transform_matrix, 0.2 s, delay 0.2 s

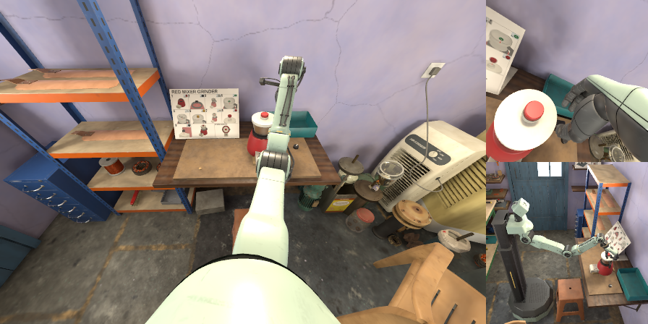R 851 -180 263, 2 0 -100, 96 -27 2, 41, tips 19 26 149, 31 86 150, 8 87 150, -13 48 80. Base. Head 0 46. Camera 111 0 665, 69 0 -72, 0 -100 0
matrix: 0.273 0.962 0.022 0.851 0.962 -0.274 -0.001 -0.180 0.005 0.022 -1.000 0.263; gripper: 0.041; thumb: 0.019 0.026 0.149; index: 0.031 0.086 0.150; middle: 0.008 0.087 0.150; ring: -0.013 0.048 0.080
base: 0.000 0.000 0.000
head: -0.001 0.803

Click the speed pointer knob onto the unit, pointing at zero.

matrix: 0.461 0.887 0.038 0.854 0.887 -0.461 -0.018 -0.268 0.001 0.042 -0.999 0.210; middle: 0.008 0.086 0.150
head: -0.004 0.803
